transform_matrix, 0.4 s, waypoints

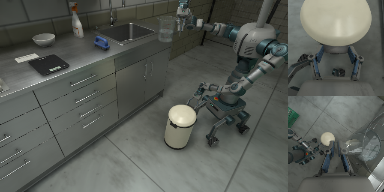R 634 -152 1100, 26 48 -84, 89 -45 2, 10. L 424 -46 408, 55 20 -81, 36 -93 1, 72. Base. Camera 1329 808 1441, -33 -70 -63, -92 39 5
right matrix: 0.370 0.891 0.263 0.634 0.751 -0.454 0.480 -0.152 0.547 0.020 -0.837 1.100; gripper: 0.010
left matrix: 0.752 0.356 0.555 0.424 0.294 -0.935 0.200 -0.046 0.590 0.012 -0.807 0.408; gripper: 0.072
base: 0.000 0.000 0.000

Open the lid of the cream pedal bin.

right matrix: 0.362 0.890 0.276 0.634 0.755 -0.454 0.473 -0.152 0.546 0.037 -0.837 1.102; gripper: 0.000
left matrix: 0.776 0.364 0.516 0.461 0.307 -0.932 0.195 -0.030 0.551 0.007 -0.834 0.494; gripper: 0.063
